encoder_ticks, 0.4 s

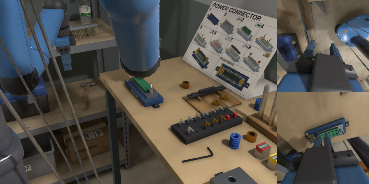R joints -38 32 74 0 -105 70, 505 120 103, 0 1 -100, -53 -85 -1, 14. L joints 35 -9 129 0 -114 -69, 324 383 105, 9 6 -99, -56 -82 -10, 54. Torso joints 780. Base. Camera -201 -511 545, 62 60 -50, 69 -72 -2
1613,2412,2886,2050,852,2846,14,2441,1942,3520,2049,753,1264,54,780,0,0,2048

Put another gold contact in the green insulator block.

1692,2278,3103,2054,766,3024,14,2441,1942,3520,2049,754,1264,54,780,0,0,2048
